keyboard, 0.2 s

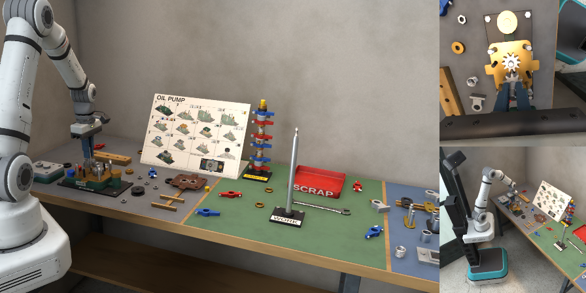R -452 539 1322, -1 100 0, -35 0 -94, 11. Base. Camera 1459, 1 35 94, 100 -3 0

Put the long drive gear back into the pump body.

> f10 x11
